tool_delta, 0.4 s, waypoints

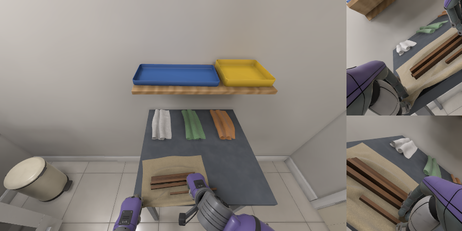R 75 606 174, -1 100 4, -13 -4 99, 12, tips 15 34 124, 21 60 125, 4 61 125, -12 61 122. L -129 612 115, 0 96 27, 0 27 -96, 0, tips 16 -44 122, 20 -57 125, 4 -55 124, -13 -52 122. Base. Head 0 45. Camera 631, 0 70 71, 100 0 0

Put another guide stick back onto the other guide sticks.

R501499511500500500501t500500500i500500500m500500500r500499500 Lt501493497i500507498m500501499r500500500 B500500500
